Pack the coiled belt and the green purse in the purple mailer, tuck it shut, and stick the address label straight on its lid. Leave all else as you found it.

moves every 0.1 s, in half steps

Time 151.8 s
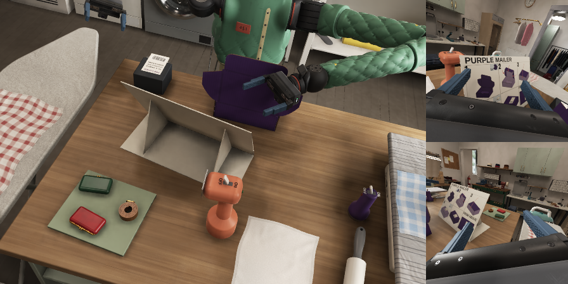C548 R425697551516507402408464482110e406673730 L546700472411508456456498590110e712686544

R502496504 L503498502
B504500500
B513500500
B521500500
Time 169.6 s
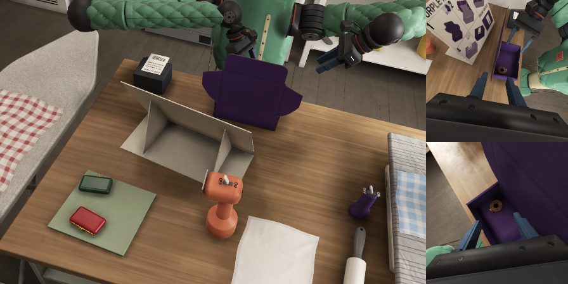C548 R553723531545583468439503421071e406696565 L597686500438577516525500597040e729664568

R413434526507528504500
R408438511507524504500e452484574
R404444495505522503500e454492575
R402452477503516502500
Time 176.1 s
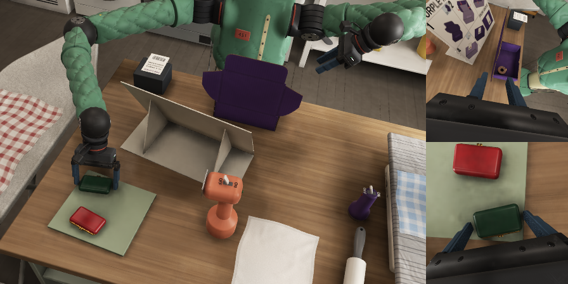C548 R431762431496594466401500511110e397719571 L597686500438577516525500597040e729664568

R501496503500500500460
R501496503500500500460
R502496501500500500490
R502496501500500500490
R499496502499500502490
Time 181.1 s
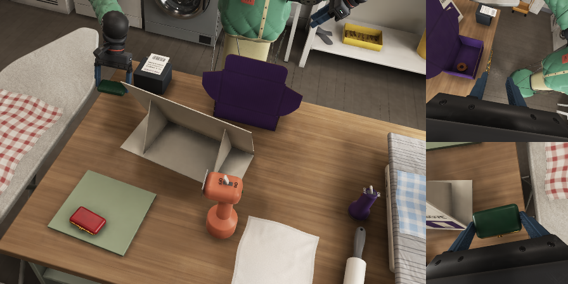C548 R436736515493594466402500521094e404710653 L602686561438577516525500597040e732660634

R592494552500506500500 L456504405e421486421
R596494549501506498500 L456504405499502502500e418490422
R596494547501506498500 L460502407e419496425
R601492545 L458502406e414502422
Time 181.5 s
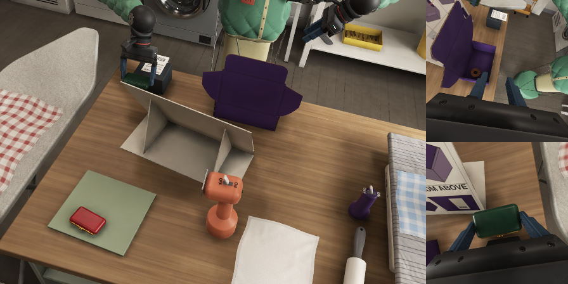C548 R456736526491594466403500525094e403709655 L592688539438577517526499597040e716657620

R599492541500504500500 L459500409e412506425
R602494539502506501500 L457502408e407510425
R604494536503506499500 L458504406e403516425
R601494534501506498500 L462504411498500499500e403520429
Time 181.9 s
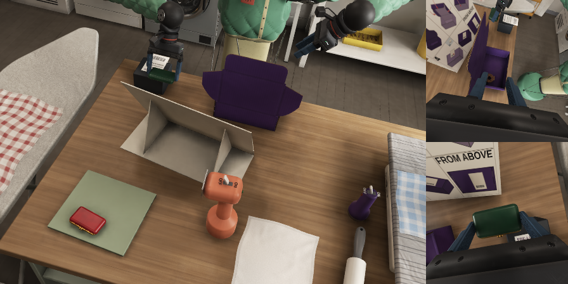C548 R475735533490594467404500529094e406706650 L584689521438576517526499597040e699658606

R602496532500506500500 L464502419e404524434
R603496530500506500500 L471498439499500502500e419522448
R608496526500506500500 L480498458499500502500
R607496519500506500500 L495498481
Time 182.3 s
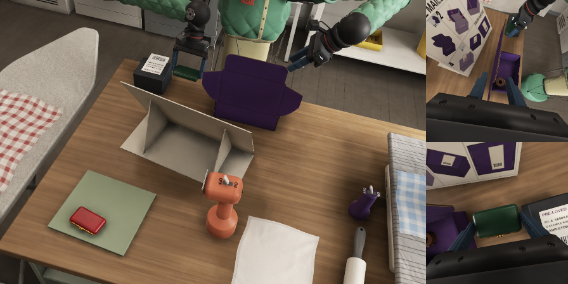C548 R499735540488594467406500534094e413704641 L576690503438577518527499596040e684660598

R607498512500506500500e556490436
R607502503501506498500e566490430 L503496502
R606502493501504498500e572492429
R604506484500504500500
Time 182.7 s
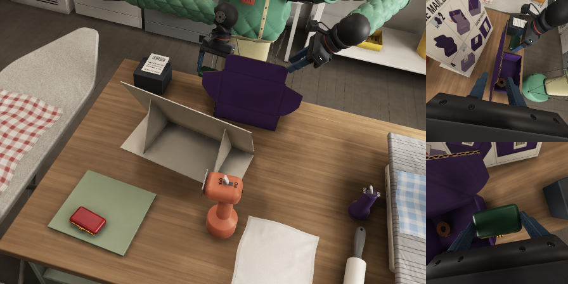C548 R519736540487594468407500538094e426700628 L576690503438577517527500596040e683660597

R599506477500506500500
R595506472500506500500
R584506471
R565504476498504499500
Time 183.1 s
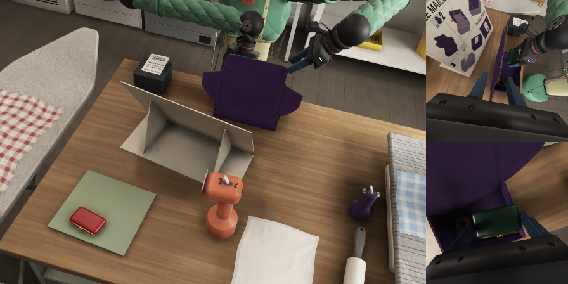C548 R542738534486594470409499541094e442699615 L576690502438576517527500596040e684660597

R545502482
R518500492
hold
R496496502
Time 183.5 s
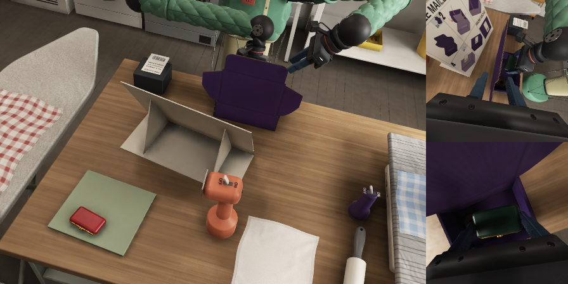C548 R549739531486594469410500543094e448699611 L576690503438576517526500596040e684660597

hold
hold
hold
hold
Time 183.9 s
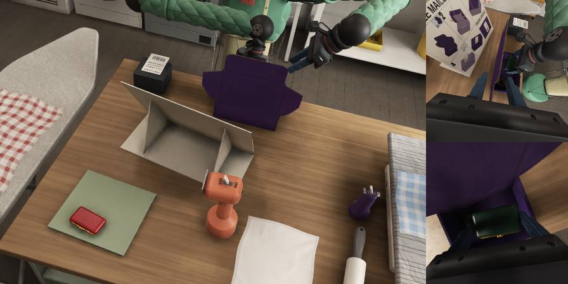C548 R549739531486594469409500543094e448699611 L576690503438576517526500596040e684660597

hold
hold
R495498504 L497496505
hold
hold
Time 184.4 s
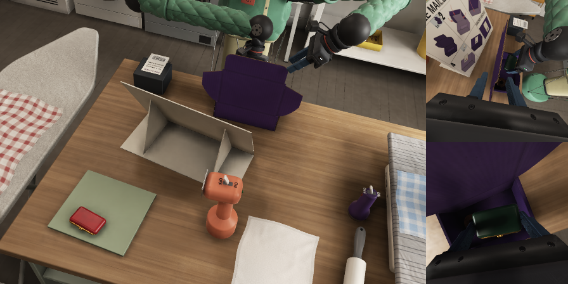C548 R548739531486594469409500543094e447699611 L576690503438576517526500596040e684660597

hold
R498520503 L487510506
R498546503e501524494 L474526513
R496566502e500536493 L466536515
R498572503 L463538515
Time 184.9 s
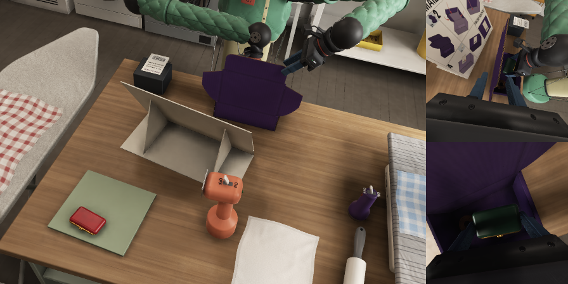C548 R548748531486594469410500543094e446703611 L571695504438576517526500596040e683661596

R498568503 L469534514
R497556501 L474526513
R497542501 L485512510
R499532502
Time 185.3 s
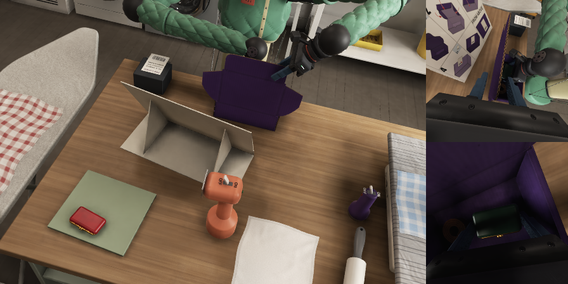C548 R548762531486594469410500543094e446710610 L566701506438576517526500596040e682663595

R501514503
hold
hold
R499498502
hold
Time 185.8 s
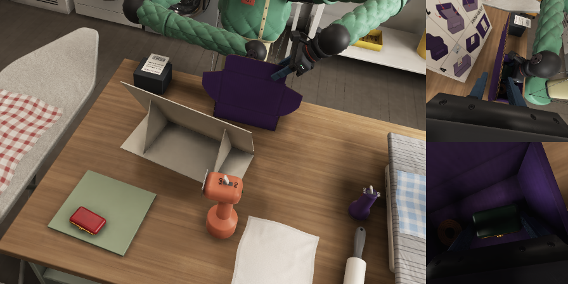C548 R548764531486594469410500543094e445711610 L566701506438576517526500596040e682663595

hold
R500498500
hold
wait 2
R499498502500500500510 L499498502500500500460
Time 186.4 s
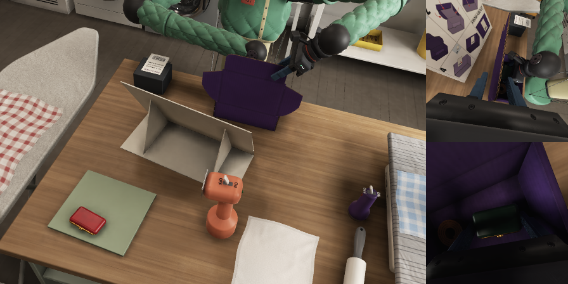C548 R548764531486594469409500543094e446711610 L566701506438576517526500596040e682663595

R499498502500500500509
hold
hold
L500496504
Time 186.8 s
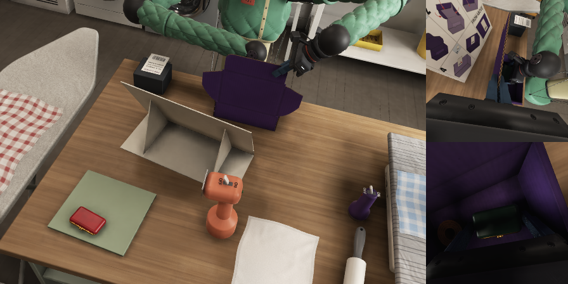C548 R548764531486594469409500543103e446712610 L566701506438576517526500596002e682663595

hold
hold
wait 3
R500496504
hold
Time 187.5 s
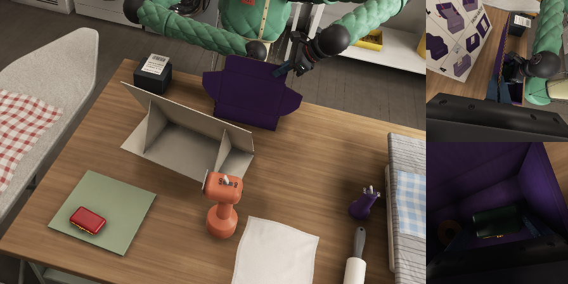C548 R548764531486594469409500543103e446711610 L566701506438576517526500596002e683663595

hold
hold
R500474504
R501448505
R501422505e510468499
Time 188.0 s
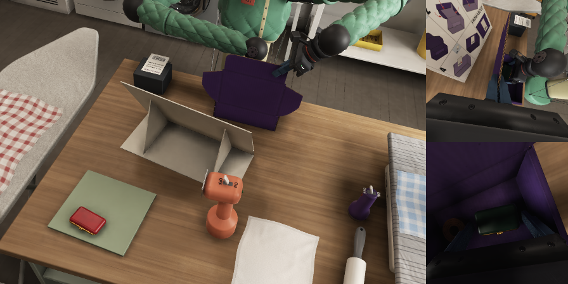C548 R548759531486594469409500543103e446709610 L566701506438576517526500596002e683663595

R500406507500498500500e508458502
R495396509500496500500
R485398510499490502500 L500496504498500499500
R466408515499478502500 L502498508492500502500
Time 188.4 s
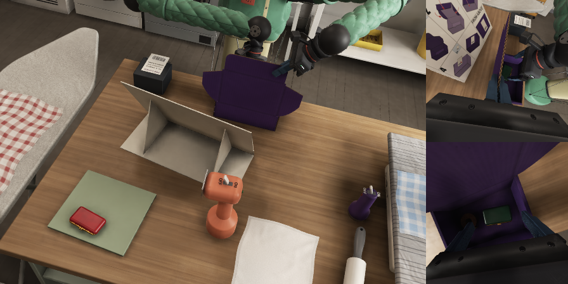C548 R547741532486594469408500540103e445698613 L566701507438576517526500596002e683663595

R449426519499470502500 L503500515484500504500
R442436519500466500500 L505502524475500506500e531500514
R445444519500464500500 L504506528468500507500
R447450515499464502500 L508508530465500508500
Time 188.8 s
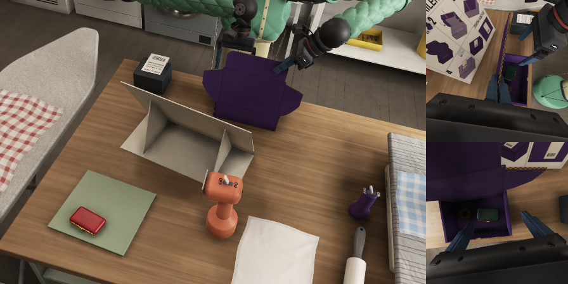C548 R537725536493594466402499518103e434695622 L567702510435575506526515595002e692661601

R449456507499464502500 L510508531464500509500
R451458501499462502500 L510510531464500509500
R453464498499464502500 L508510530464500509500
R456470493499464502500 L508508530463500508500e541506524
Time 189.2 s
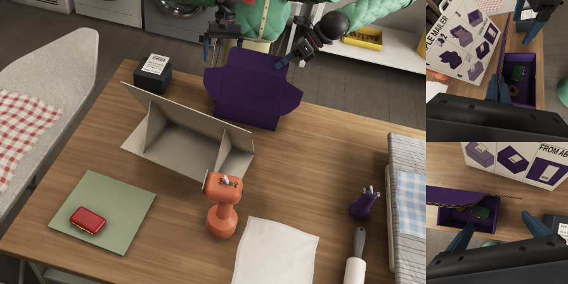C548 R525715537503593464401498487103e426696629 L569703518429569484523544587002e705661608

R459476487499464502500 L508508530463500508500e537504524
R462478485499464502500 L506508525462500510500e532506521
R465480484500464500500 L505508519462500510500
R471484486499464502500e494512503 L504508516464500509500
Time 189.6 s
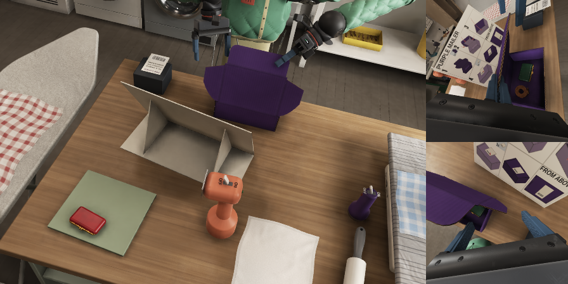C548 R516711533512593466408497460103e421699633 L570705522424556467519567571002e714660616

R471486486499464502500 L503508515464500509500
R478486487499464502500 L504510514463500508500
R482490487499464502500 L502510513462500510500
R488492488499464502500 L502510513463500508500
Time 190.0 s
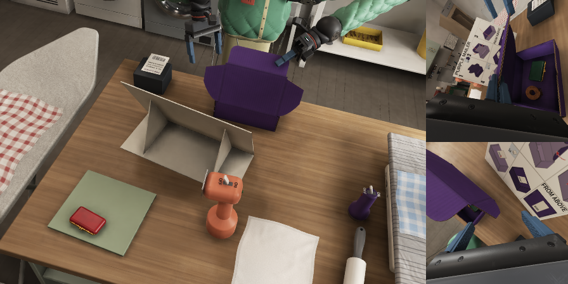C548 R512709530518593469421496439103e420700634 L571707525421542455514584553002e716654622

R492494490499464502500 L500510512465500508500e435418520
R493496491499464502500 L500510512465500508500e445448503
R496496491499464502500 L502508508468498507500e480498483
R502496489499464502500 L502504497486498504500e505530473
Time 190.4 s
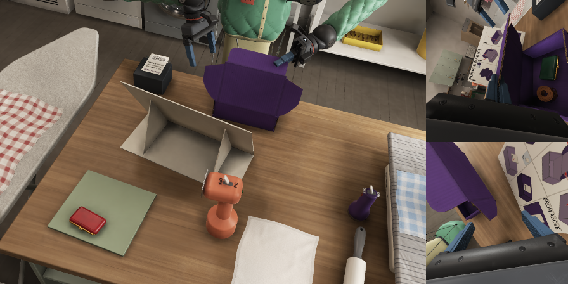C548 R510708528525593475441494420103e421702632 L571709527419524447508595529002e707641626

R503498490499464502500 L501496487508500498500
R502496492499466502500 L497490482525500494500
R500498493499468502500 L493488480533500491500
R499498495500476500500 L493490480536500491500
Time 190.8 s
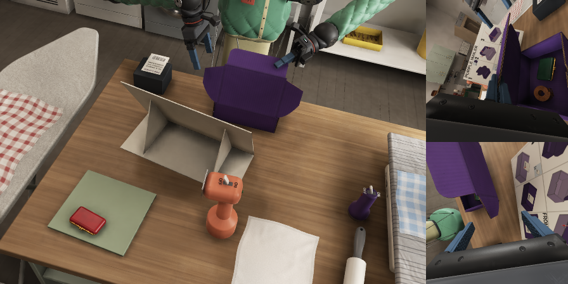C548 R510708525530594482467493406103e424704629 L570708523420533450511591541002e711648623

R498498496500484500500 L496490479536500491500
L496490479537500492500
R502498501500498500500 L495490481537500492500
L495490481538500490500
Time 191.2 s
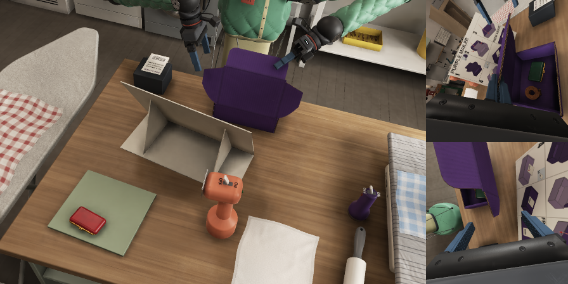C548 R509708524531594485474493404103e424705628 L569705519423550461517576563002e712657616

L496490479537500489500
L495490481534500490500
L496490484531498490500
L497492489526498492500
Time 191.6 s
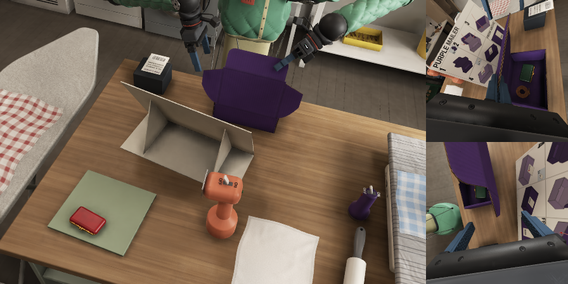C548 R510708524532594485474493404103e425705628 L568703514427563476522556580002e705659610

L500492493517500494500
L501494498508500498500
hold
hold
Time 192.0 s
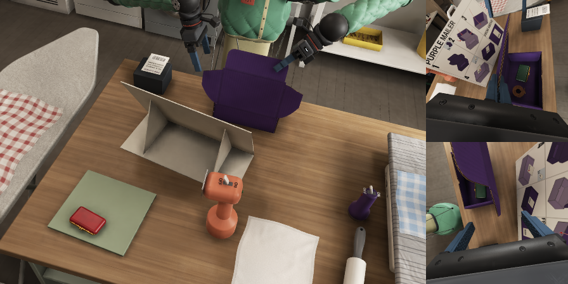C548 R510708524532594485474493404103e424705628 L568703513428567481523549584002e703659608

hold
hold
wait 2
R502496504500500500460 L501496503500500500540
R502496504500500500460 L501496503500500500540
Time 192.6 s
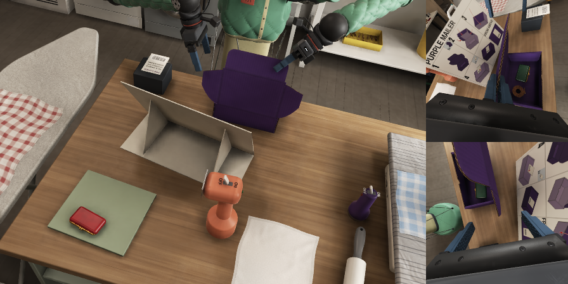C548 R510708524532594485474493404103e424705628 L568702513428567481523548584006e703659608

R501496503500500500460 L501496503500500500540
R501498503500500500460 L501496503500500500521
hold
hold
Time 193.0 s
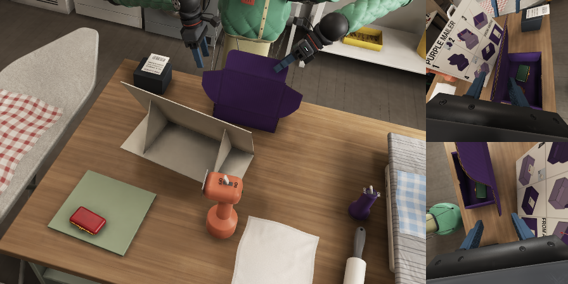C548 R510708525532594485474493404051e424705628 L568702513428567481523548585049e703659608

hold
L501498503
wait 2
L509488505
L524474510e503500502
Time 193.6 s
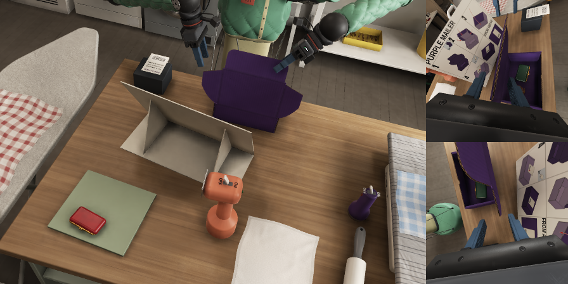C548 R510708524532594485474493404048e424705628 L568702513428567481523548585049e703659609

R501496503 L544468507503498495500
L560472500510498487500
L561490487515496479500
L548514477520494474500
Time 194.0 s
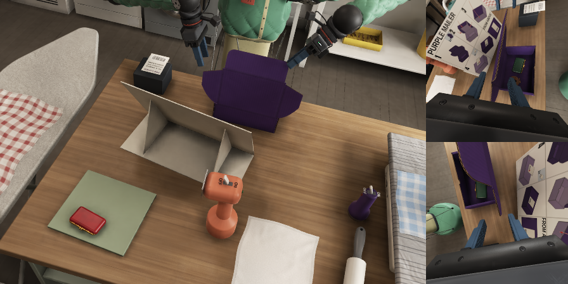C548 R510708525531594485474493404048e424705628 L580697513434574484525541588049e705655612

L539528472522494471500e438484471
L538532471522494471500e437494465
L539528472522494471500e442512457
L540526475520494470500e449530449
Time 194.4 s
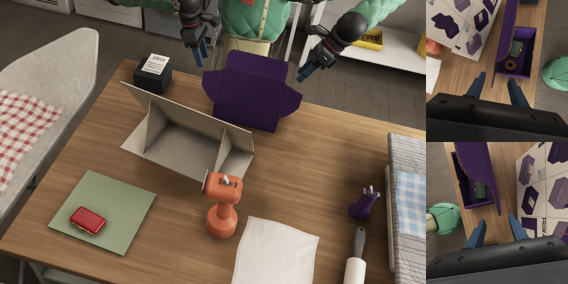C548 R509708524532594485474493404048e424705628 L589704506452588495527520594049e696653608

L534520481517494475500e454532452
L524516486512496484500e462528462
L514508492506498490500e470524468
L505500499503498495500
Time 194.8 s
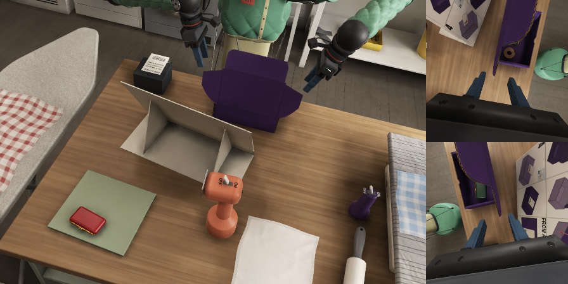C548 R510708524532594485474493404048e424704628 L594708502464593503526507596049e691657603

hold
hold
hold
hold
hold
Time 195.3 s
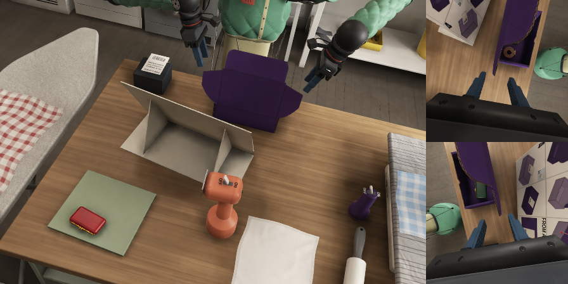C548 R510708525532594485474493404048e424705628 L594708502465594503526506596049e691657603

hold
L503498502
hold
hold
hold
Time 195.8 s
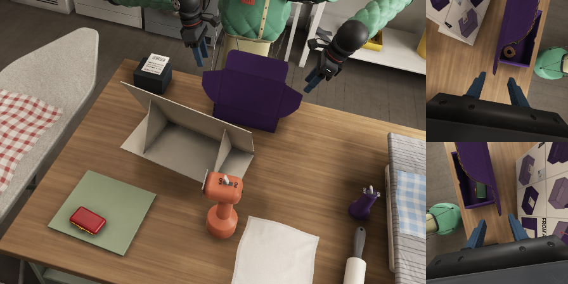C548 R510708525532594485474493404048e424705628 L594708502465594503526507596049e691657603

R506512497494500503500 L495514501493500500500
R515530490489500503500 L491530499489500503500
R518544490492500502500 L487544499492500502500
R518550490 L482550499
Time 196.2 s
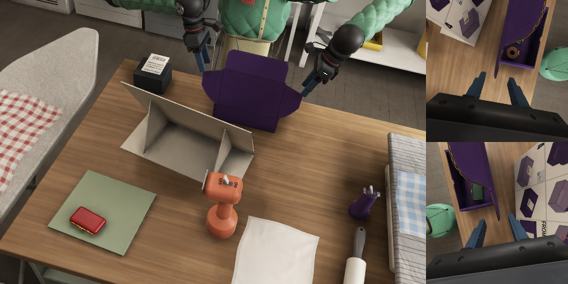C548 R512714523530593480474488404048e424707628 L592714501464593498526512596049e692659602

R518550490 L481548501e477524472
R514538492 L486536501e478520478
R507516500e508510491 L494516503e482518480
L500502504e484516484
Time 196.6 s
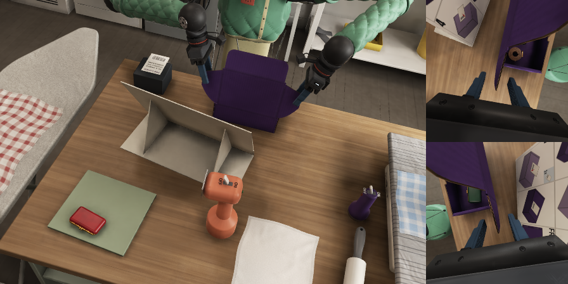C548 R515723520530593480474488404048e424711627 L589723501464593498526512596049e691661600

Le484512484
hold
hold
hold
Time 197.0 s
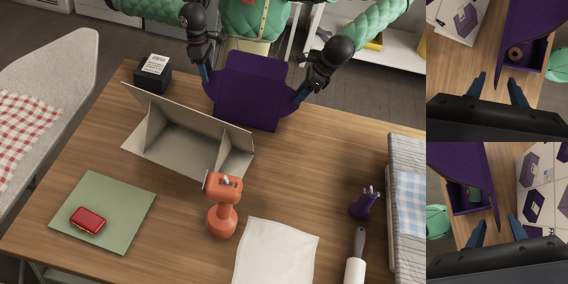C548 R515723521530593480474488404048e424710627 L589723501464593498526512596049e691661600

R500500500 L499498502
L499498502
hold
hold
R502498501500500500460 L501498503500500500460
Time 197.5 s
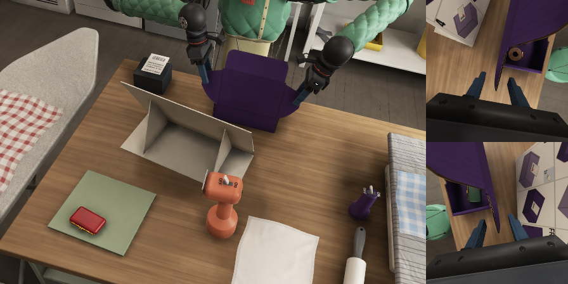C548 R515723521530593480474488404048e424710627 L589723501464593498526512596049e691661600

R502498501500500500460 L501498503500500500460
R501498503500500500460 L501496503500500500460
R501496503 L501496503500500500468
R501496503498500499473
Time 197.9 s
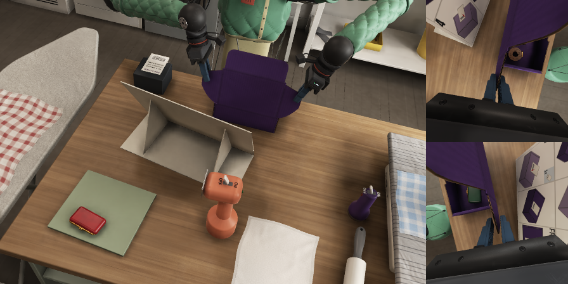C548 R515723520530593480474488404007e424710627 L589723501464593498526512596007e691661600

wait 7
R501496503 L502496504
hold
hold
hold
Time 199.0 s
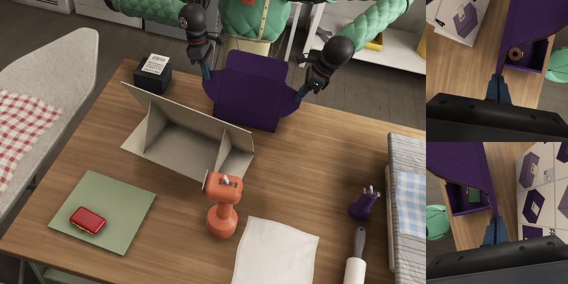C548 R515723520530593480474488404002e424711627 L589723501464593498526512596002e691661600

R503496506500508500500 L501496505499492502500
R504496509498518499500 L501496510501482503500
R505496515499526497500 L503496515501474503500
R507496516499534497500 L501496519502466504500e512512500
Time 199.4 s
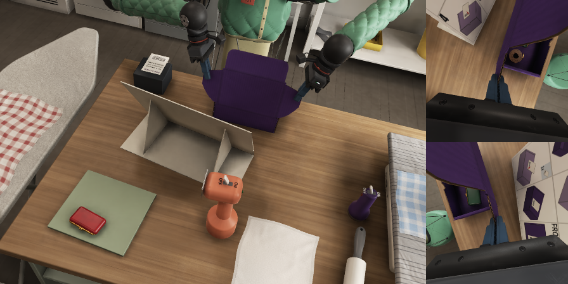C548 R515723521529593477466487407002e423710629 L589723502463593495517512598002e693659602

R509498517498538496500 L501498519501462505500e513512501
R510498515498538496500 L502500517501462505500e512512500
R510496515499538495500 L499496518501462505500e512510500
R511498513500538496500 L499498518501462505500e502500501
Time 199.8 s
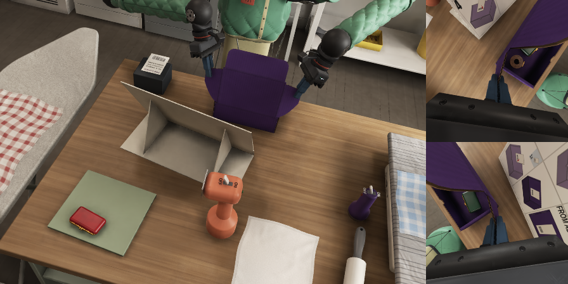C548 R517723525524591467438488422002e421709631 L589723506463591484485512598002e699659606

R512498512500538496500 L496498519502462504500e495494501
R514498513499540495500 L494498518502462504500e498504496
R514498513498538496500 L493498517500462504500e496500495
R515498511499536497500 L494498518501462505500e494500494
